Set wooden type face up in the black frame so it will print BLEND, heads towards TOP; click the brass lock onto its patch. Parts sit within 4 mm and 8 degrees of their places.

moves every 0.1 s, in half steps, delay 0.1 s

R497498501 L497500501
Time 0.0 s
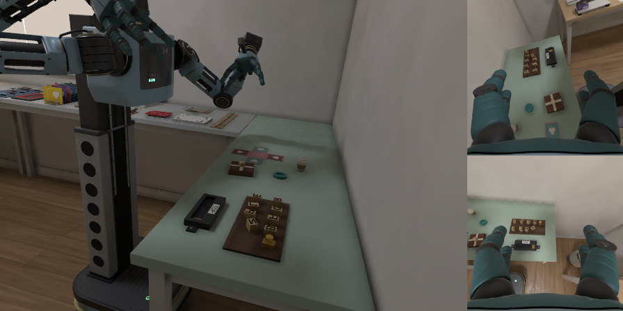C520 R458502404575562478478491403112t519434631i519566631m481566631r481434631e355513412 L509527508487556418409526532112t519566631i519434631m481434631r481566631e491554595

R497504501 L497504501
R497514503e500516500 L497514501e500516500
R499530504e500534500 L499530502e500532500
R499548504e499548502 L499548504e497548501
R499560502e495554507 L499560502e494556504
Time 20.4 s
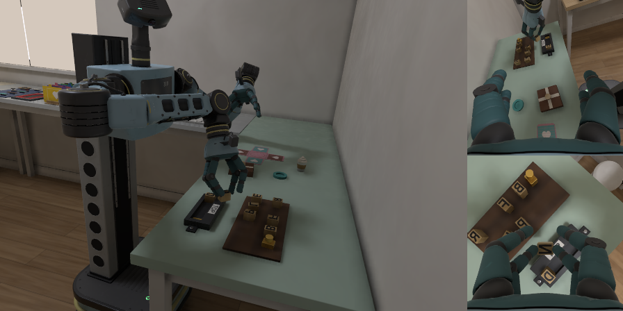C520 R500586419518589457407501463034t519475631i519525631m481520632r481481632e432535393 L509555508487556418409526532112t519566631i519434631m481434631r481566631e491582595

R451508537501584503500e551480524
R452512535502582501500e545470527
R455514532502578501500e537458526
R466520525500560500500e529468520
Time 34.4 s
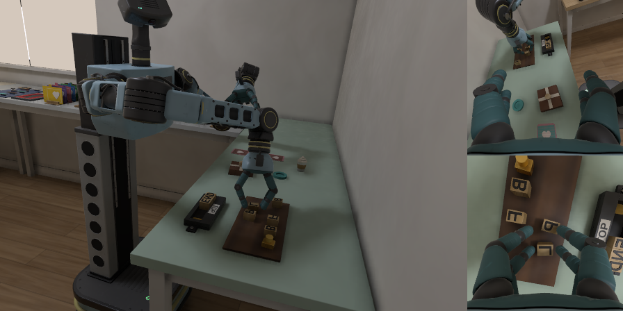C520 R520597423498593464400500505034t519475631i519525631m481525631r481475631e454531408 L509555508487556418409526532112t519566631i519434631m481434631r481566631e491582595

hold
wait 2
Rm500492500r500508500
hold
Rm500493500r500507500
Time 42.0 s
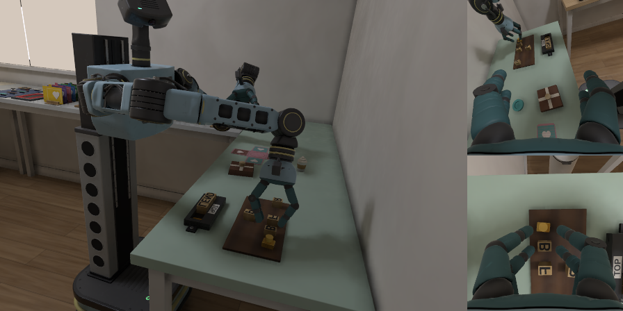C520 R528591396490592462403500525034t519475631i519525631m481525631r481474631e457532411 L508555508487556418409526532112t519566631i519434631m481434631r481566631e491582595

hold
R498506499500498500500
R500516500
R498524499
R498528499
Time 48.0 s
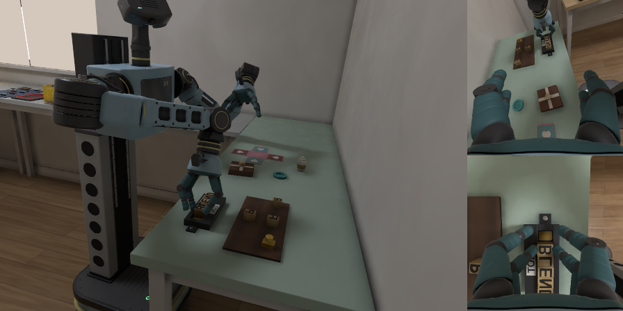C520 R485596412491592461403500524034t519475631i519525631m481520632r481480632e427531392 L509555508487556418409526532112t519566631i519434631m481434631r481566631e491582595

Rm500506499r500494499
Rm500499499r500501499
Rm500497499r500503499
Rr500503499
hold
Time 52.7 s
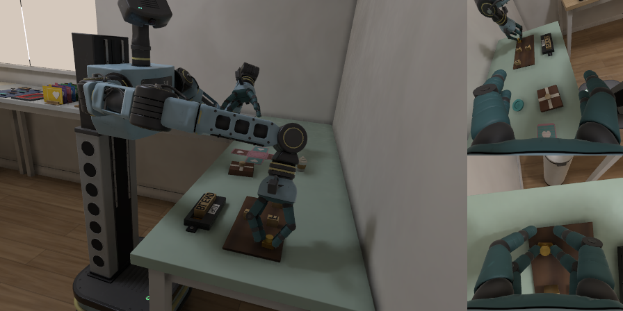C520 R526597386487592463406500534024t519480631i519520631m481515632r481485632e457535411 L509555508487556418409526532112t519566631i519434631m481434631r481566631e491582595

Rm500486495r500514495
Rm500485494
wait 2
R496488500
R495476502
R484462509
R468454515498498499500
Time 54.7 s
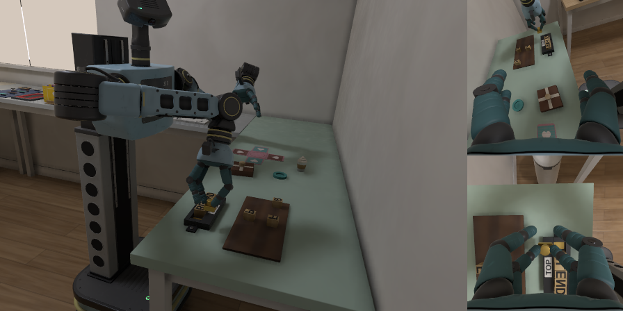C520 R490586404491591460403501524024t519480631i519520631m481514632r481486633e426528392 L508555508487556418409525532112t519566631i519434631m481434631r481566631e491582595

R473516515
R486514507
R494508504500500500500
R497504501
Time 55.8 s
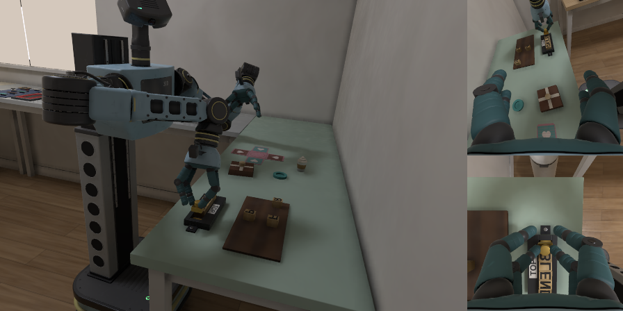C520 R484589407491591460403500523024t519480631i519520631m481514632r481486633e423530391 L509555508487556418409526532112t519566631i519434631m481434631r481566631e491582595

R497512501500498500500
R497512501
R497514501
R497514501
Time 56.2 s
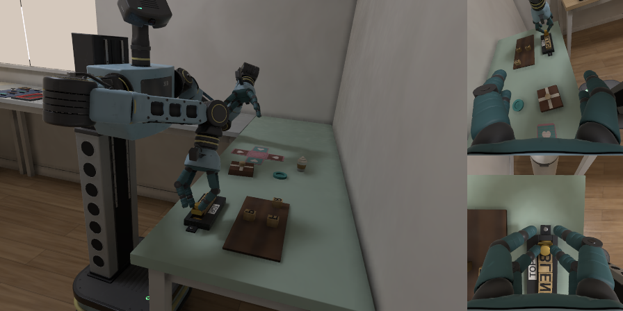C520 R484591407491591460403500522024t519480631i519520631m481514632r481486633e423531391 L509555508487556418409526532112t519566631i519434631m481434631r481566631e491582595

R499514502
R499512502
R499512502
R497512501
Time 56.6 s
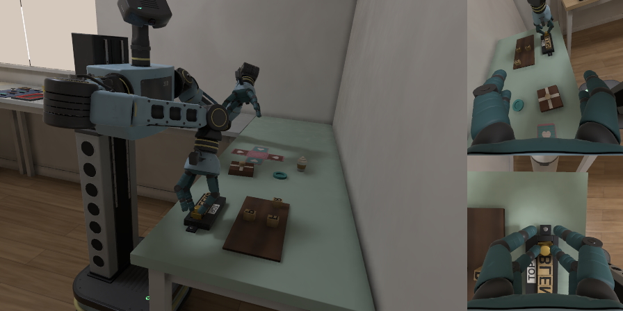C520 R484593407491591460403500522024t519480631i519520631m481514632r481486633e423531391 L509555508487556418409526532112t519566631i519434631m481434631r481566631e491582595

R497510501
hold
hold
hold
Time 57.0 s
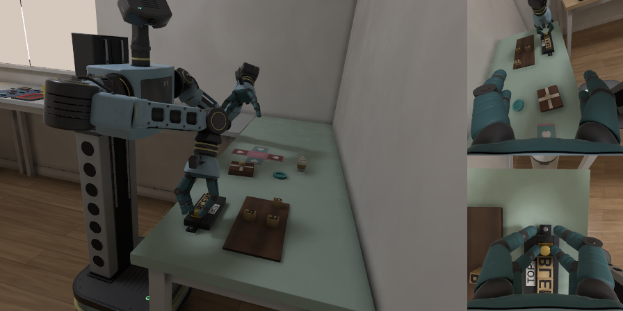C520 R484595407491591460402500522024t519480631i519520631m481514632r481486633e423532391 L508555508487556418409526532112t519566631i519434631m481434631r481566631e491582595

R499502502
R497506501
R497508501
R497512501
R499514502
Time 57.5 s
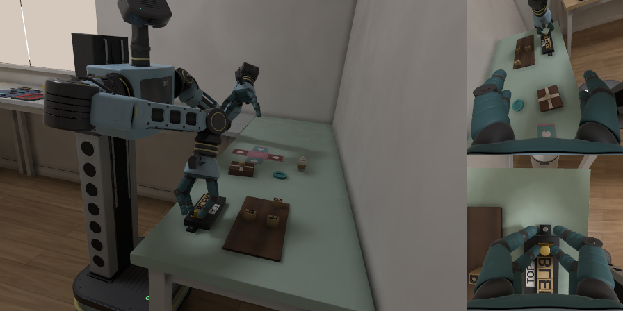C520 R483596407491591460403500522024t519480631i519520631m481514632r481485633e423532391 L508555508487556418409526532112t519566631i519434631m481434631r481566631e491582595

R500516500m500498498r500503498
R500516500m500497498r500505497
R498516499m500495497r500506496
Rm500493497r500509496
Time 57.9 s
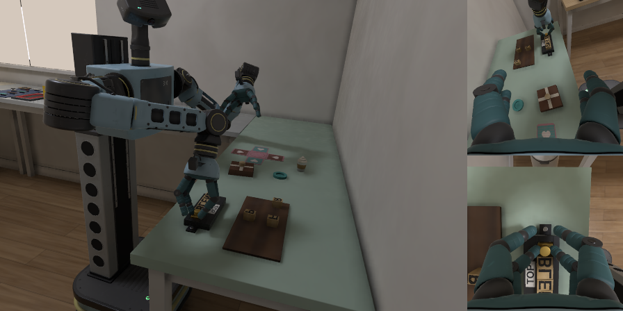C520 R484596407491591460403500522024t519480631i519520631m481515631r481485631e424533391 L508555508487556418409526532112t519566631i519434631m481434631r481566631e491582595

Rm500491498r500511497
Rm500491499
hold
R499514502
R499514502497500501500
hold
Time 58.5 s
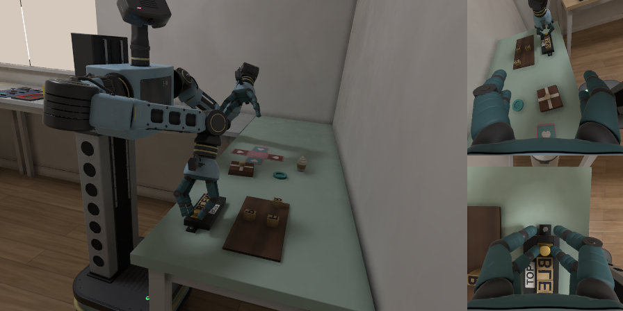C520 R483596407491591460403500522024t519480631i519520631m481514631r481485631e424533391 L508555508487556418409526532112t519566631i519434631m481434631r481566631e491582595

hold
hold
R499504502
R499494502
R499492502e503488503
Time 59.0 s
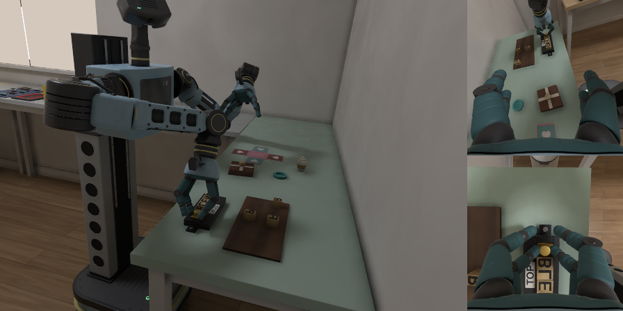C520 R484596407491591460403500522024t519480631i519520631m481514631r481485631e424533391 L508555508487556418409526532112t519566631i519434631m481434631r481566631e491582595

Rm500497499r500503499e500492500
Rm500494498r500505499
Rm500491497r500506499
Rm500488496r500509498
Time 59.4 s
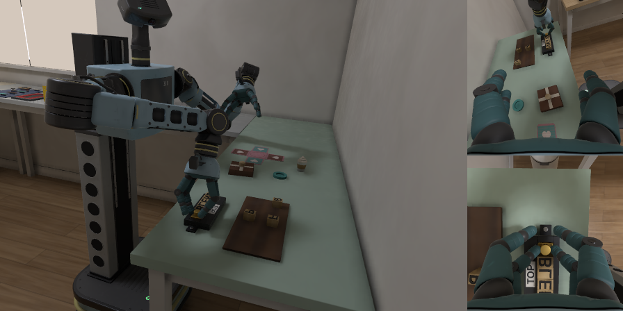C520 R484596407491591459402500522024t519480631i519520631m481515632r481485632e424532391 L509555508487556418409526532112t519566631i519434631m481434631r481566631e491582595

Rm500486494r500511496
Rm500499498r500499499
Rm500503498r500495498
Rm500507498r500493498
Rm500509499r500492499
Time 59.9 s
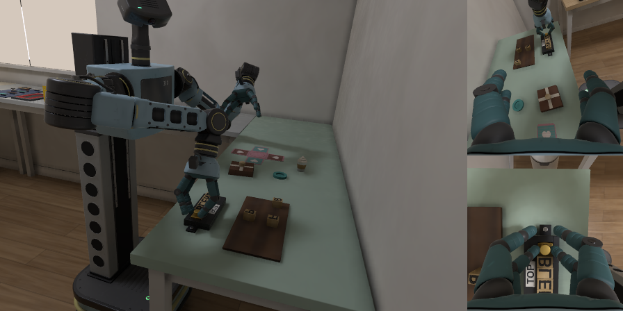C520 R484596407491591459402500522024t519480631i519520631m481518630r481481631e424532391 L508555508487556418409526532112t519566631i519434631m481434631r481566631e491582595

Rm500506501r500497501
R498500499m500501501r500500501
hold
Rr500501500
Rm500499500
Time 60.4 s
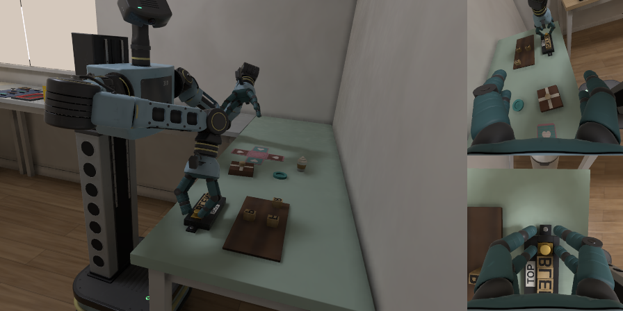C520 R484596407491591459403500522024t519480631i519520631m481522631r481479631e424532391 L509555508487556418409526532112t519566631i519434631m481434631r481566631e491582595

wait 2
R497488501t500487500i500512500m500511500r500489500
R497478501t500477500i500523500m500521500r500479500
R499468502
R497460501
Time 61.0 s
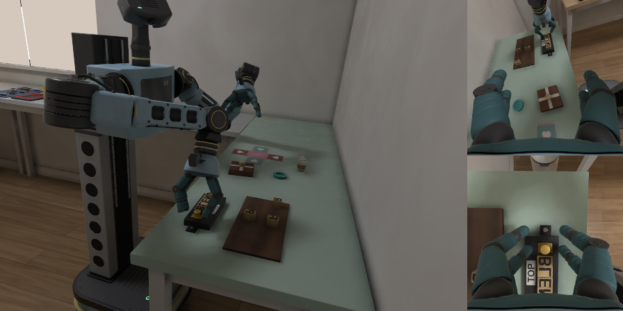C520 R483593407491591459403500522060t519461631i519537631m481537631r481463632e423531391 L509555508487556418409526532112t519566631i519434631m481434631r481566631e491582595

R494448498
R487436490502500501500i500502500
R469418475
R450406457503500499500
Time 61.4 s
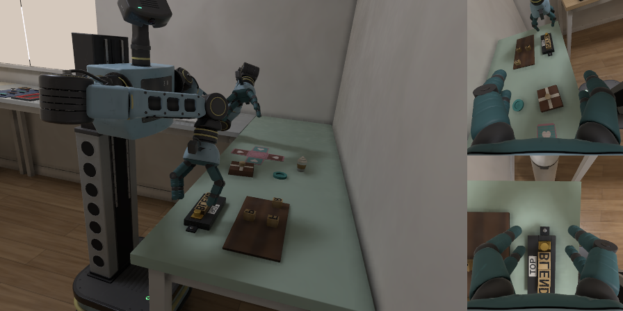C520 R482585406491591460402500522069t519457631i519542631m481542631r481458631e422530391 L509555508487556418409526532112t519566631i519434631m481434631r481566631e491582595

R432404439504500500500
R420410430504500500500
R423430433504502500500
R434448439
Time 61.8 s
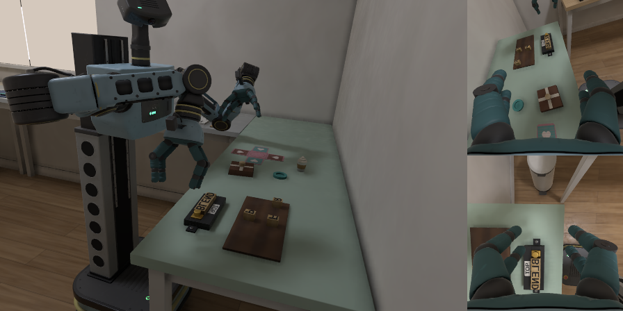C520 R472570396492592462402500522069t519457631i519543631m481542631r481458631e408530389 L508555508487556418409526532112t519566631i519434631m481434631r481566631e491582595

R443464449e442516505
R452476457e450504506 Le500498500
R463486468501500503500e458502507
R477494482e477500504
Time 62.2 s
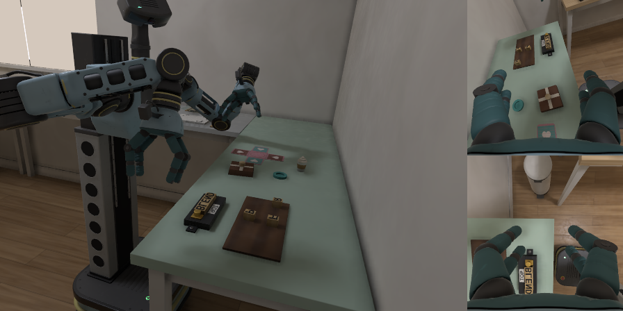C520 R463564388492593463403500523069t519457631i519543631m481542631r481458631e397533389 L508555508487556418409526532112t519566631i519434631m481434631r481566631e491582595

Re488500502
R496498499500500500500
hold
hold
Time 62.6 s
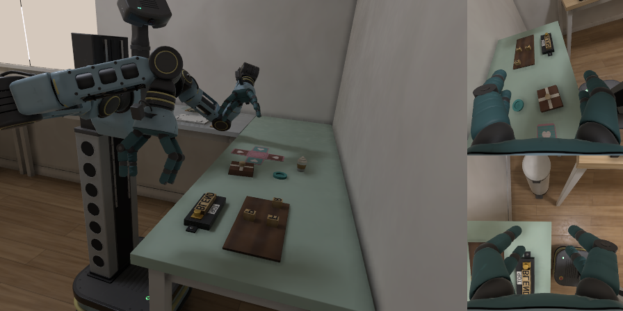C520 R461564386491593464403500522069t519457631i519543631m481542631r481458631e394534390 L509555508487556418409525532112t519566631i519434631m481434631r481566631e491582595

hold
R497498501
hold
hold
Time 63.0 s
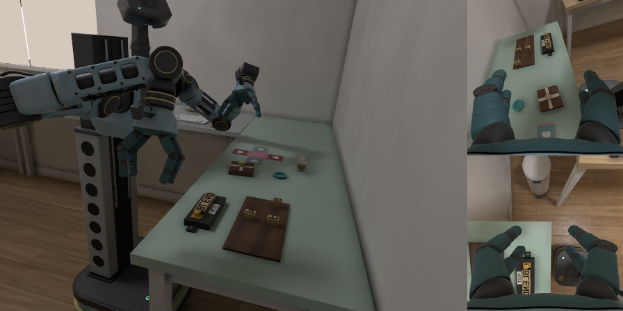C520 R461564386491593464403500522069t519457631i519543631m481542631r481458631e394534390 L508555508487556418409526532112t519566631i519434631m481434631r481566631e491582595

hold
hold
hold
hold
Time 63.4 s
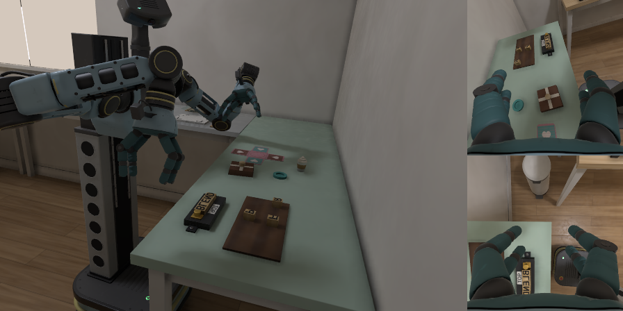C520 R461563386491593464403500522069t519457631i519543631m481542631r481458631e394534390 L508555508487556418409526532112t519566631i519434631m481434631r481566631e491582595

done
